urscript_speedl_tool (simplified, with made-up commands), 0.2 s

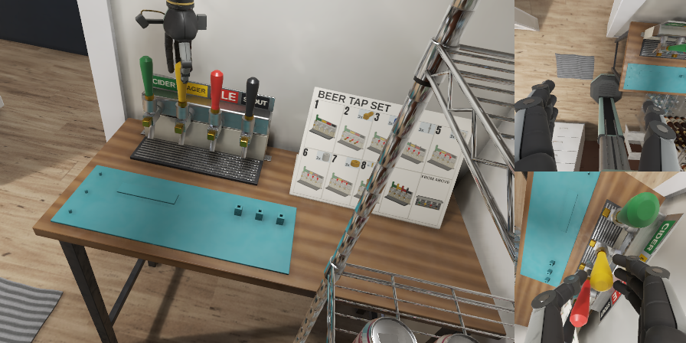R -137 392 795, 1 100 -2, -34 2 94, 40, tips 0 -29 145, 23 27 147, 0 29 147, -23 27 146. L -573 128 760, 0 100 0, 98 0 -17, 126, tips 0 76 145, 23 -74 147, 0 -74 147, -23 -74 147. Base. Camera 671, 8 66 75, 99 -12 0

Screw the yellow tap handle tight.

right: speedl(in_tool([-0.001, 0.002, 0.001, 0.00, -0.04, -2.03]), a=5)
right: rq_move(175)
right: set_thumb([0.000, 0.000, 0.000])
right: set_index([0.000, 0.000, 0.000])
right: set_middle([0.000, -0.005, -0.001])
right: set_ring([0.000, 0.000, 0.000])
left: speedl(in_tool([0.000, 0.000, 0.000, 0.00, 0.00, 0.00]), a=5)
left: rq_move(0)
left: set_thumb([0.000, 0.000, 0.000])
left: set_index([0.000, 0.000, 0.000])
left: set_middle([0.000, 0.000, 0.000])
left: set_ring([0.000, 0.000, 0.000])
set_base([0.000, 0.000, 0.00])
